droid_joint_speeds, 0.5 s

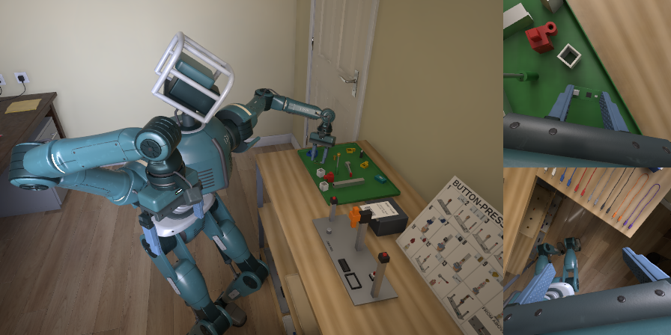R joints 2 132 25 98 -43 105 -156, 328 -351 437, 0 0 -100, 0 -100 0, 110. L joints 99 111 -113 84 -74 84 -116, 217 597 48, 1 -34 -94, -100 -3 0, 43. Torso joints 347. Base. Camera 748 -670 916, -49 67 -56, 82 57 -4

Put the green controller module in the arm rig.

[0.00, 0.00, 0.00, 0.00, 0.00, 0.00, 0.00, 0.00, -0.02, 0.03, 0.13, 0.04, -0.02, 0.09, 0.04, 0.70, 0.000, 0.000, 0.000, 0.000]
